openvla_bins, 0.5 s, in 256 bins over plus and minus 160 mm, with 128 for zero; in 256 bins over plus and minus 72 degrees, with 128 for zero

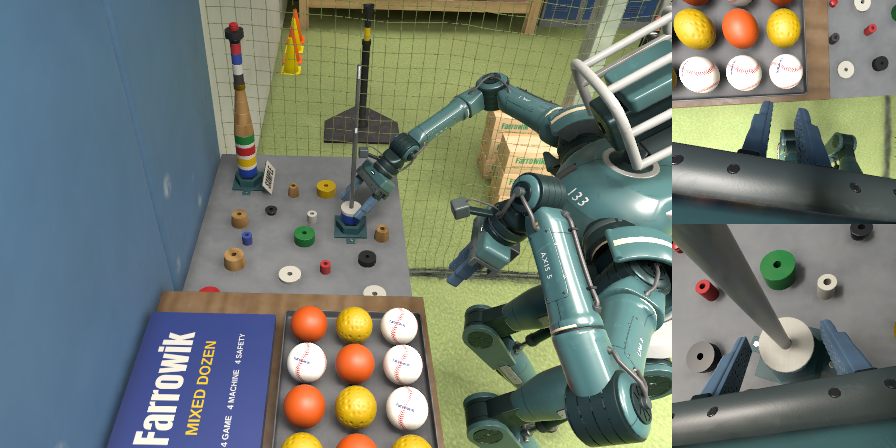R 43 -50 1499, -65 72 23, -43 -60 67, 74. L 207 83 951, -43 60 68, 27 -63 73, 24. Base. Camera 1030, 2 -75 -66

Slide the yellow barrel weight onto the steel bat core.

146 105 144 128 129 129 171 128 128 128 128 128 128 57 128 128 128
